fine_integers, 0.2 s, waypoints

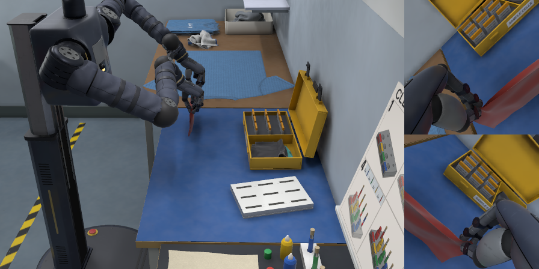R 406 183 132, 1 0 -100, 98 20 1, 0, tips 16 35 124, 25 46 124, 6 45 124, -10 43 56, -22 42 51. L 394 389 133, 0 0 -100, -100 8 0, 0, tips 14 -37 124, 23 -47 125, 7 -48 124, -10 -43 56, -22 -42 51. Base. Camera 583 -1496 946, -8 87 -48, 100 8 -1
40555,18297,13190,19862,24281,78,0,1618,3473,12382,2467,4551,12407,601,4490,12400,-1001,4318,5580,-2184,4198,5053,39417,38899,13271,21265,-23072,37,0,1449,-3663,12386,2304,-4706,12462,687,-4789,12446,-1012,-4260,5581,-2175,-4160,5101,0,0,0

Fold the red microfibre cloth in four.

40613,12938,13776,20002,24251,129,0,1871,6381,11087,1858,3301,11787,429,3261,11607,-1016,4344,5572,-2112,4119,5110,39477,33534,13876,21258,-23076,30,96,1840,-6748,10971,1851,-3237,11792,417,-3485,11702,-1011,-4238,5581,-2124,-4108,5203,-1,0,11
